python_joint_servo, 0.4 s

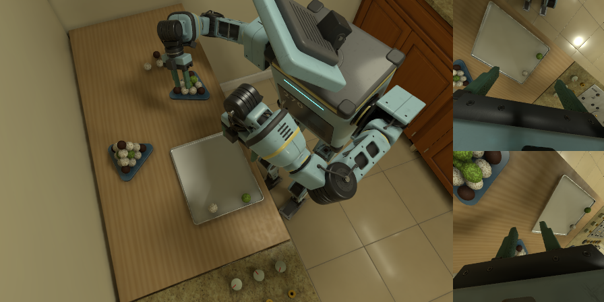R joints 14 68 32 123 101 -102 15, 349 -409 182, 19 40 -90, -30 89 34, 44. L joints 122 7 -67 85 101 -115 83, 431 -3 325, 0 0 -100, 0 100 0, 110. Torso joints 459. Base. Camera 772 315 1151, -32 -35 -88, -74 68 -1
right.servo_j([0.245, 1.181, 0.564, 2.141, 1.756, -1.782, 0.254])
right.gripper.move(0.044)
left.servo_j([2.125, 0.124, -1.165, 1.490, 1.761, -2.013, 1.452])
left.gripper.move(0.110)
torso.move(0.459)
base.move(0.000, 0.000, 0.000)

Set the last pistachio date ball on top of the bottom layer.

right.servo_j([0.547, 1.148, 0.250, 2.109, 1.738, -1.727, 0.420])
left.servo_j([2.122, 0.125, -1.167, 1.490, 1.760, -2.011, 1.451])
torso.move(0.460)
